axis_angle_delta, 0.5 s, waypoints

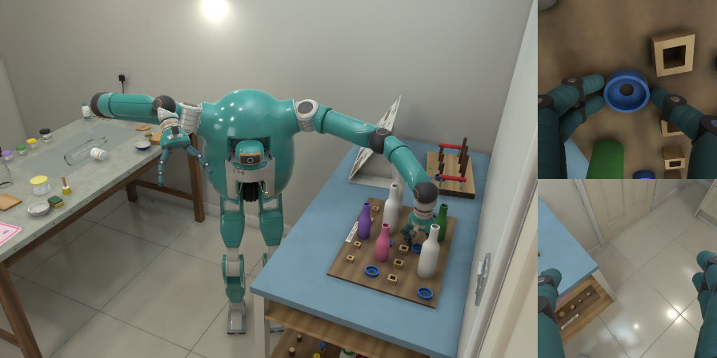R 532 -201 348, 72 27 -65, 35 -94 0, 126, tips 0 -75 146, 12 74 147, -12 74 147. L 534 559 27, -8 8 -99, -71 -71 0, 44, tips 0 31 145, 12 -30 147, -12 -30 146. Base. Camera 1725 -22 1037, -86 5 -51, 7 100 -1

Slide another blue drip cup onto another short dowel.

right thumb: 0.0 0.0 0.0; index: 0.0 0.0 0.0; middle: 0.0 0.0 0.0
left position: 0.0 0.0 0.0; gripper: 2.4; thumb: 0.0 -0.5 -0.1; index: 0.0 0.5 -0.1; middle: 0.0 0.5 0.0
base: 0.0 0.0 0.0
